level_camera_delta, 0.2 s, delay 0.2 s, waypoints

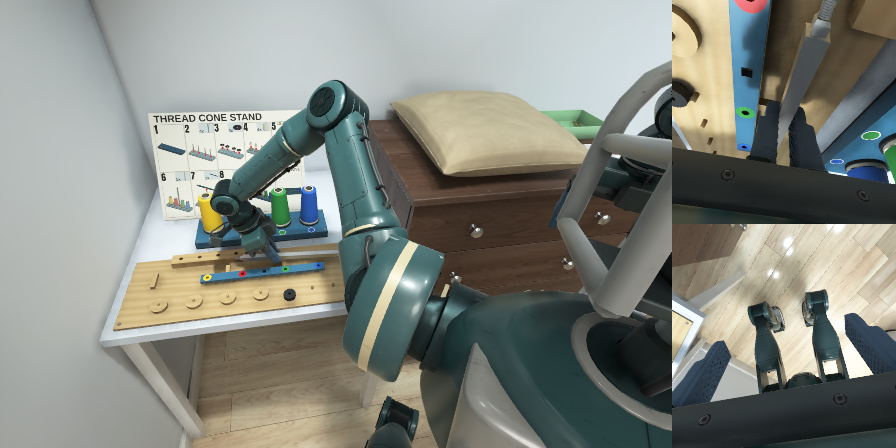R 445 353 400, 0 100 0, 87 0 -50, 110. L -127 616 572, 40 91 7, -18 0 98, 11. Base. Camera 1417, 3 66 75, 100 -4 0

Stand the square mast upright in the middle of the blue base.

R500500500 L483371540491500551489 B500500500
